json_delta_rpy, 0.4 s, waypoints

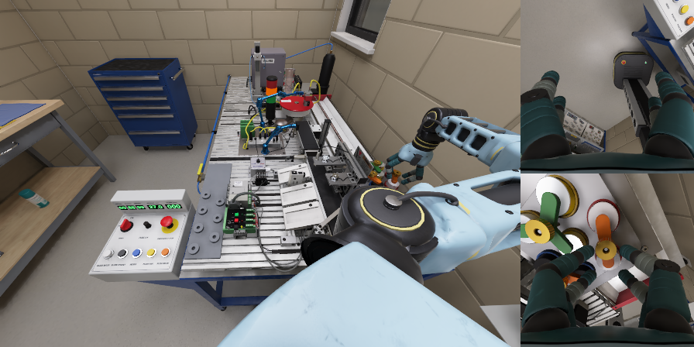R 51 -726 110, 0 -1 -100, -99 -16 0, 30, tips 19 -23 131, 19 23 131, -19 23 131, -19 -23 131. L 378 300 305, 0 0 -100, 0 -100 0, 112, tips 19 66 131, 19 -66 131, -19 -66 131, -19 66 131. Base. Head -46 46. Camera 107 -59 572, 49 -50 -72, -72 -70 0

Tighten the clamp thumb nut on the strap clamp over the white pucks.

{"right": {"position": {"x": -14.8, "y": -13.4, "z": 0.0}, "rotation": {"roll": 0.2, "pitch": 0.4, "yaw": 62.6}, "thumb": {"thumb_x": 0.0, "thumb_y": 0.4, "thumb_z": 0.0}, "index": {"index_x": 0.0, "index_y": -0.4, "index_z": -0.3}, "middle": {"middle_x": 0.0, "middle_y": 0.1, "middle_z": -0.1}, "ring": {"ring_x": 0.0, "ring_y": -0.3, "ring_z": 0.1}}, "left": {"position": {"x": 0.1, "y": 0.0, "z": -0.2}}}
